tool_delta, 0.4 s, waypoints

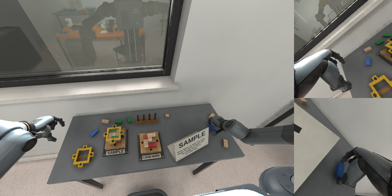R 447 690 384, 21 98 3, -5 -3 100, 27, tips 16 17 124, 26 76 125, 6 44 67, -13 41 58. L -446 520 267, 1 100 0, 12 0 -99, 40, tips 17 -7 124, 27 -85 125, 6 -43 75, -13 -41 66. Base. Camera 1517, 0 72 69, 100 0 0

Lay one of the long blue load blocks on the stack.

R499505427500500500485t502513498i499487497m500500497r500501499 L500500500501500499501t500501500i500500500m500500500r500500500 B500500500
